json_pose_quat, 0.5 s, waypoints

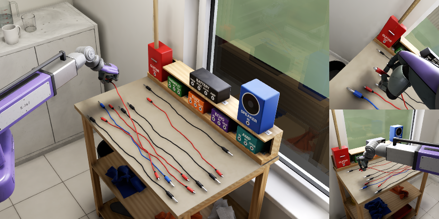R 578 477 969, 0 4 -100, 95 31 1, 0, tips 17 38 104, 19 57 103, 7 33 70, -8 29 65, -17 31 57. Base. Camera 362 -1156 2053, 22 76 -61, 96 -28 0
{"arm": {"position": [0.578, 0.477, 0.969], "rotation": [0.012, -0.588, -0.809, -0.014], "gripper": 0.000, "thumb": [0.017, 0.038, 0.104], "index": [0.019, 0.057, 0.103], "middle": [0.007, 0.033, 0.070], "ring": [-0.008, 0.029, 0.065], "little": [-0.017, 0.031, 0.057]}, "base": [0.000, 0.000, 0.000]}

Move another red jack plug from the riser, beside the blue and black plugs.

{"arm": {"position": [0.501, 0.486, 0.943], "rotation": [0.013, -0.580, -0.814, -0.010], "thumb": [0.021, 0.061, 0.085], "index": [0.024, 0.037, 0.085], "middle": [0.007, 0.033, 0.071], "ring": [-0.008, 0.029, 0.063], "little": [-0.016, 0.031, 0.058]}}
